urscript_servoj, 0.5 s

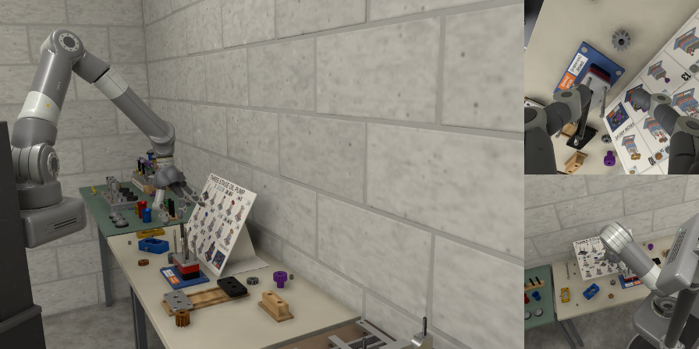R joints -30 33 -47 122 21 43 -48, 495 -103 185, -1 -9 -100, 100 -3 -1, 47, tips 0 -36 176, 30 124 157, 0 34 178, -30 125 157. Torso joints 867. Base. Camera -707 -1123 645, 86 47 -21, 48 -88 -3
servoj([-0.5236, 0.5818, -0.8222, 2.1361, 0.3644, 0.7581, -0.8369])
rq_move(176)
set_thumb([0.000, -0.036, 0.176])
set_index([0.030, 0.124, 0.157])
set_middle([0.000, 0.034, 0.178])
set_ring([-0.030, 0.125, 0.157])
set_torso([0.867])
set_base([0.000, 0.000, 0.0000])

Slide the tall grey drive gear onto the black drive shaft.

servoj([-0.3599, 0.6811, -0.5482, 2.1370, 0.4895, 0.4942, -1.1004])
set_index([0.030, 0.125, 0.157])
set_middle([0.000, 0.035, 0.178])
set_base([0.000, 0.000, -0.0003])
